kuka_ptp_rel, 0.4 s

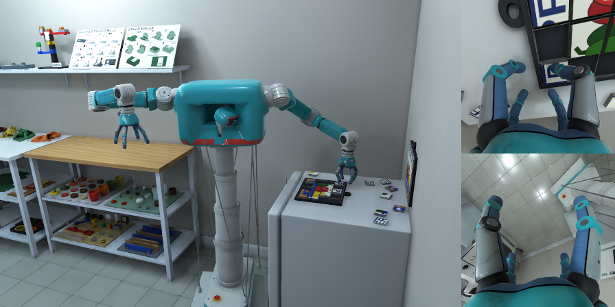R joints 49 84 -30 128 101 -102 -33, 335 -349 334, 0 0 -100, 0 100 0, 126, tips 0 -73 123, 72 0 123, 0 72 123, -72 0 123. L joints -52 36 38 108 -122 81 -101, 19 618 39, 1 -1 -100, 36 -93 1, 55, tips 0 34 123, 35 0 123, 0 -35 123, -34 0 123. Torso joints 593. Base. Camera 1764 307 756, -94 -15 -31, -14 99 -4

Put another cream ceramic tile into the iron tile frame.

L: PTP_REL {A1 8.44, A2 3.94, A3 8.76, A4 -21.97, A5 0.99, A6 2.86, A7 17.55}
L: GRIP(55.2)
